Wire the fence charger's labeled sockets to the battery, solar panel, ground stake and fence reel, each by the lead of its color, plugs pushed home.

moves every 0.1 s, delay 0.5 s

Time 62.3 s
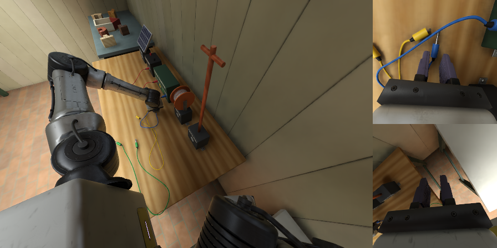C558 R535588243548588501502500400023e576522196 L449665386484592536592500539023e397570353 E563557

hold
L498499506
L498498506
L499500502
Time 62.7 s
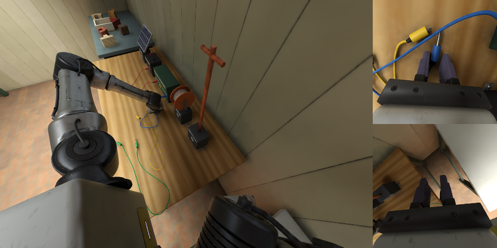C558 R535588243548588501502500400023e576522196 L449668386485592535592500538023e398570353 E563557

L500503499
hold
hold
L500502500500500500477
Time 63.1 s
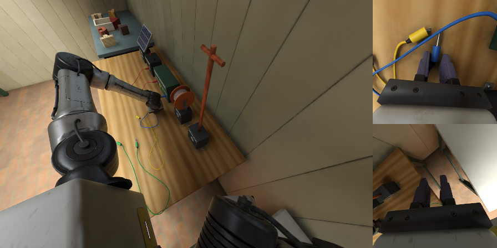C558 R535588243548588501502500400023e576522196 L449667388485592536592500538023e398570353 E563557

hold
hold
hold
hold
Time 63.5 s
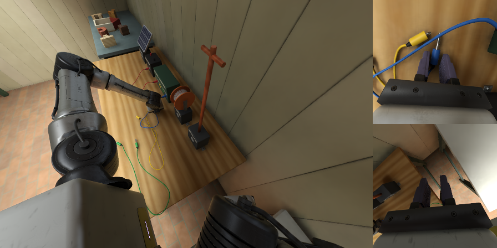C558 R535588243548588501502500400023e576522196 L449668388485592536592500539023e398570353 E563557

hold
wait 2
L501498497
L504491491
L507482486500502500500e489498494
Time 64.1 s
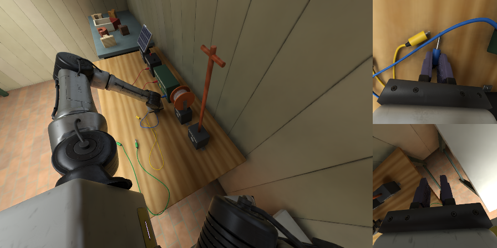C558 R535588243548588501502500400023e576522196 L449668388485592536592500539013e398570353 E563557

L510477482500505500500e487497493
L511480482500510500500e489498493
L511489486500515500500
L509496490500518500500
L508498491500519500500
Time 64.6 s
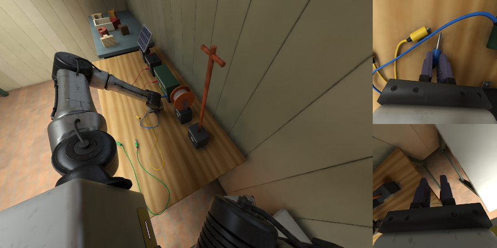C558 R535588243548588501502500400023e576521196 L450664384485592536593500538013e396569352 E563557

L508498491500519500500
L508499491500519500500
L508499491500519500500
L508498491499519500500
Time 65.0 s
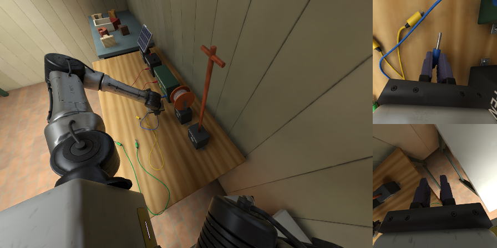C558 R535588243548588501502500400023e576522196 L455659378492592539598500519013e393568350 E563557

L508497491499519500500
L508498491500519500500
L508498491500519499500
L508498490500518499500e497499497
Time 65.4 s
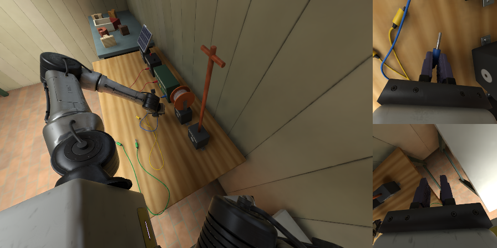C558 R535588243548588501502500400023e576522196 L458658374503592539600500491013e391567349 E563557

L508498490500518500500e496500497
L508498491500519500500
L508498491500519500500
L507498490500519500500
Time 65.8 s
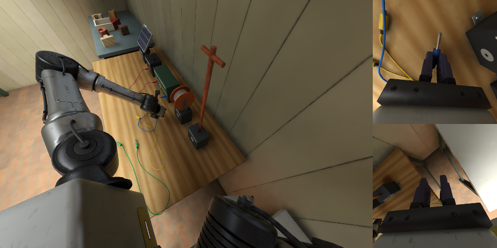C558 R535588243548588501502500400023e576522196 L461657370514592536593500463013e390565348 E563557

L508498489500519500500
L508498490500519500500
L509499492500518500500
L511502495500517500500
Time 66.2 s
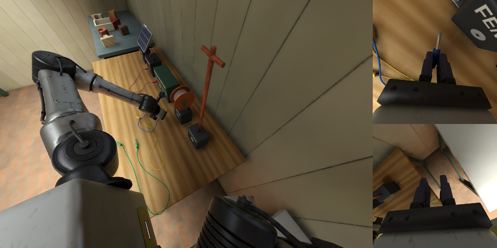C558 R535588243548588501502500400023e576522196 L465656366523592531580500440013e389565347 E563557

L514504499500514500500
L515506504500510500500
L511505505499506500500
hold
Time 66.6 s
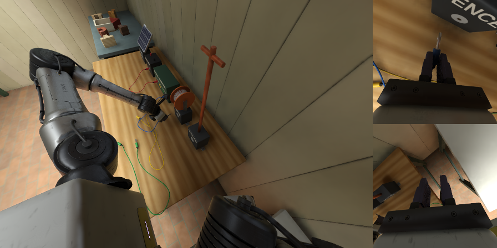C558 R535588243548588501502500400023e576522196 L469656362532592523558500418013e389563347 E563557

L501500500500501500500
L500500500
hold
L502500501
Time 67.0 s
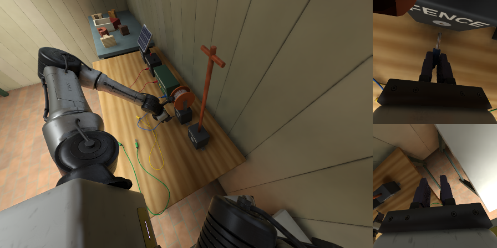C558 R535588243548588501502500400023e576522196 L474658363534592518547500411013e394565350 E563557

L505501503
L508501505
L509500506
L507499504
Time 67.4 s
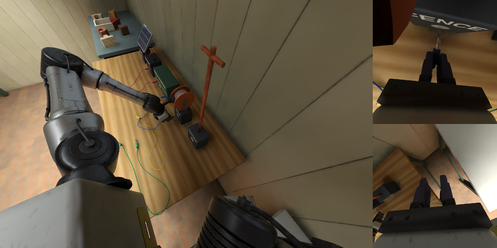C558 R535588243548588501502500400023e576522196 L474658363535592518546500411013e394565351 E563557

hold
hold
hold
L504500502
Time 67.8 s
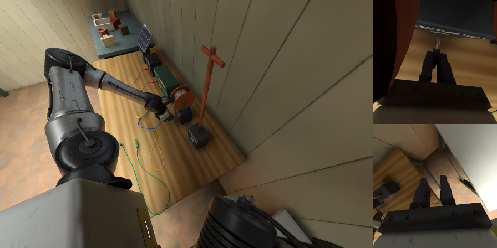C558 R535588243548588501502500400023e576522197 L477658365535592518546500411013e396566352 E563557

L507500504
L510499505501500499500
L510499505
L511498505501500498500
L513497506
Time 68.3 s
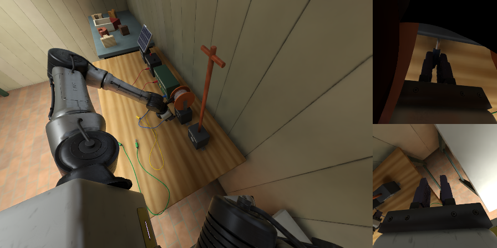C558 R535588243548588501502500400023e576522197 L478658365534592518546500411013e397566353 E563557

L513496507502500497500
L513495507502500496500
L516494508
L517494509502501495500
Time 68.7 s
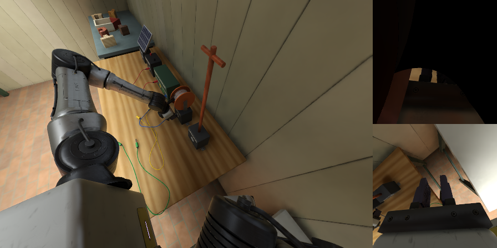C558 R535588243548588501502500400023e576522197 L481658367535592518546500411013e399568354 E563557

L518494510
hold
hold
L511496506502501497500
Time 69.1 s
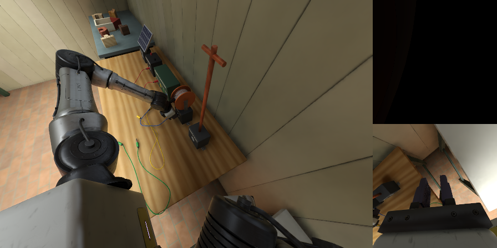C558 R535588243547588501502500400023e576522197 L483658368535592518546500411013e401568355 E563557

L506498503502501498500
L502499501501501499500
L500500500
L499500499500500500500
